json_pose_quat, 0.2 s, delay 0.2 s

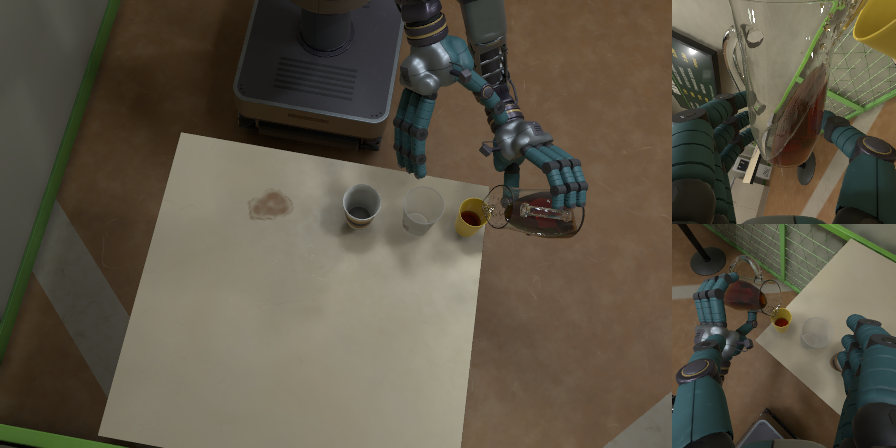R 717 394 275, 51 44 -74, 65 -76 0, 202, tips 0 -119 232, 37 116 235, 0 116 235, -37 116 235. L 776 656 110, 88 48 1, 21 -37 -91, 110, tips 0 73 232, 37 -60 235, 0 -65 234, -37 -62 234. Camera 1476 202 1701, -34 -2 -94, -17 98 4
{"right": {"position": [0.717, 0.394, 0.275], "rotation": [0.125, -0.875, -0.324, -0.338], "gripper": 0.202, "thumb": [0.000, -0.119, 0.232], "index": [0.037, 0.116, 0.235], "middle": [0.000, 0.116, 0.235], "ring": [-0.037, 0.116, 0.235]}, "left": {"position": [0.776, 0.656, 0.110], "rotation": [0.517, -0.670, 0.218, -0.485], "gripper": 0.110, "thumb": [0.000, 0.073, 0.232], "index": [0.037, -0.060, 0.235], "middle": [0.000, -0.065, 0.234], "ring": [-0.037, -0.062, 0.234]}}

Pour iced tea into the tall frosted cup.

{"right": {"position": [0.716, 0.394, 0.275]}, "left": {"position": [0.776, 0.656, 0.112], "rotation": [0.516, -0.671, 0.216, -0.487], "gripper": 0.095, "thumb": [0.000, 0.036, 0.227], "index": [0.037, -0.044, 0.233], "middle": [0.000, -0.050, 0.233], "ring": [-0.037, -0.046, 0.232]}}
